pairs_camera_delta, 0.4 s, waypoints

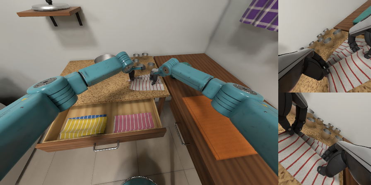R 92 -77 698, -20 67 71, -12 -74 66, 27, tips 15 26 124, 21 67 125, 4 69 125. L -44 -92 661, 12 66 74, 13 73 -67, 0, tips 17 -43 122, 20 -57 125, 3 -54 124. Base. Head 0 47. Camera 1255, 0 -68 -73

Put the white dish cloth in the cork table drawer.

R: position x=+0 y=+1 z=+1 grip=-27 thumb thumb_x=+4 thumb_y=+30 thumb_z=-10 index index_x=+0 index_y=-20 index_z=-6 middle middle_x=+0 middle_y=-12 middle_z=-4 | L: position x=+0 y=+0 z=+0 rotation rx=+0.0 ry=-0.2 rz=+0.1 thumb thumb_x=+2 thumb_y=-25 thumb_z=-13 index index_x=+0 index_y=+20 index_z=-9 middle middle_x=+1 middle_y=+7 middle_z=-4 | base forward=+0 left=+0 turn_left=+0.0 | head pan=+0.0 tilt=+0.2
